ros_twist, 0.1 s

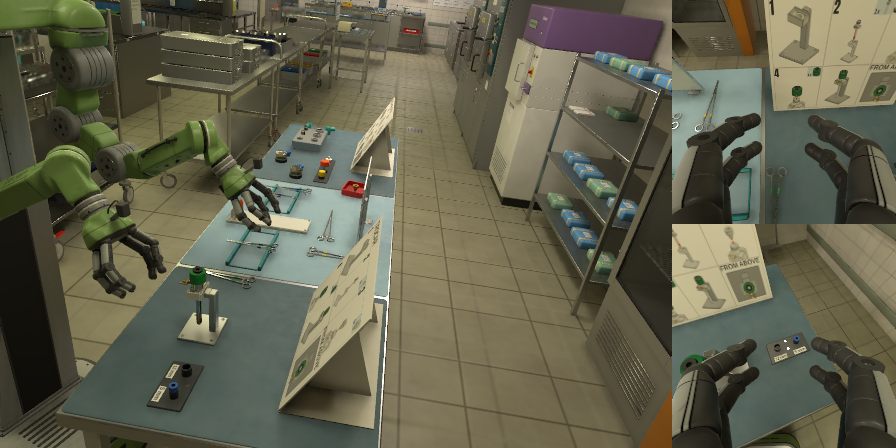R 585 -120 222, 69 -1 -72, 0 -100 1, 60, tips 18 -38 147, 18 38 147, -18 38 147, -18 -38 147. L 626 251 221, 67 17 -72, 25 -97 0, 52, tips 18 34 147, 18 -34 147, -18 -34 147, -18 33 146. Base. Camera 1243 -694 792, -36 81 -45, 89 45 10

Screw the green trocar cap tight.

finished: true
